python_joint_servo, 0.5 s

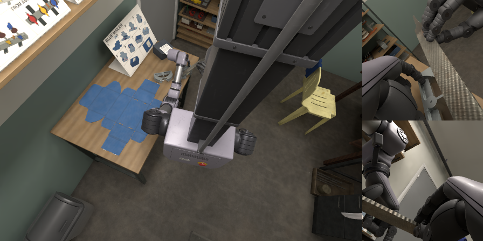R joints 31 -9 66 117 -52 -107, 665 63 903, 60 79 -10, 6 9 99, 0, tips 14 39 124, 21 53 125, 5 55 125, -12 57 122, -29 50 109. L joints 42 -7 85 12 -93 -25, 652 166 855, 1 0 -100, -85 53 -1, 56, tips 16 1 124, 25 -96 125, 5 -43 74, -11 -40 66, -27 -37 60. Torso joints 317. Base. Camera -300 98 1940, 43 -1 -90, 20 -97 10
right.servo_j([0.537, -0.157, 1.150, 2.036, -0.909, -1.875])
right.gripper.move(0.000)
right.move_thumb(0.014, 0.039, 0.124)
right.move_index(0.021, 0.053, 0.125)
right.move_middle(0.005, 0.055, 0.125)
right.move_ring(-0.012, 0.057, 0.122)
right.move_little(-0.029, 0.050, 0.109)
left.servo_j([0.727, -0.120, 1.482, 0.207, -1.621, -0.429])
left.gripper.move(0.056)
left.move_thumb(0.016, 0.001, 0.124)
left.move_index(0.025, -0.096, 0.125)
left.move_middle(0.005, -0.043, 0.074)
left.move_ring(-0.011, -0.040, 0.066)
left.move_little(-0.027, -0.037, 0.060)
torso.move(0.317)
base.move(0.000, 0.000, 0.000)

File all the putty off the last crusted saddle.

right.servo_j([0.533, -0.157, 1.157, 2.036, -0.905, -1.867])
right.move_thumb(0.022, 0.075, 0.104)
right.move_index(0.019, 0.034, 0.116)
right.move_middle(0.005, 0.040, 0.117)
right.move_ring(-0.012, 0.050, 0.119)
left.servo_j([0.809, -0.103, 1.289, 0.145, -1.470, -0.321])
left.gripper.move(0.081)
left.move_thumb(0.014, 0.017, 0.120)
left.move_index(0.027, -0.116, 0.119)
left.move_little(-0.027, -0.038, 0.059)
